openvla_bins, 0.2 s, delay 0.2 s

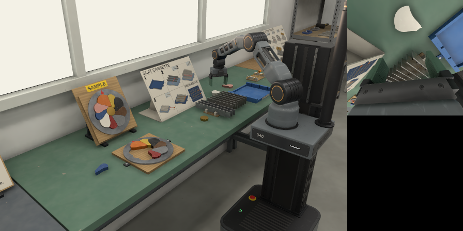R 286 -209 1958, 2 91 42, 97 -11 20, 89. Base. Camera 755, -2 -90 -43

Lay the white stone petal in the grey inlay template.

130 142 143 127 140 133 241 128 128 128
